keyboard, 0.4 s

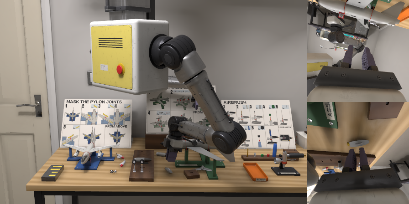R 85 570 1356, -19 98 -6, 32 1 -95, 12. L 254 362 1575, -10 55 -83, 99 8 -6, 27. Base. Camera 643, 0 21 98, 100 0 0

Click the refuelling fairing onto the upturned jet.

R> a1 f2 z40
